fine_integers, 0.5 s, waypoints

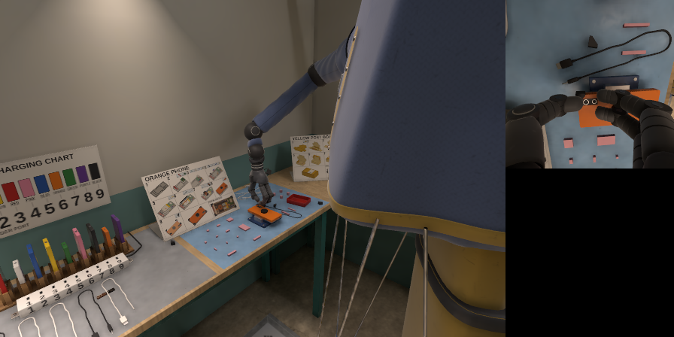R 520 -527 61, -5 3 -100, -82 57 6, 19, tips 0 -22 159, 15 20 160, -15 20 160. Base. Camera 155 648 676, 30 -89 -33, -95 -30 -5
52011,-52746,6076,14484,-27555,-743,1897,0,-2163,15873,1517,1985,16008,-1517,1984,16025,0,0,0

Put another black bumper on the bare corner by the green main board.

49037,-56597,7135,21433,-22744,-556,1952,0,-2209,15913,1517,2018,16002,-1517,2018,16019,-2,-2,3
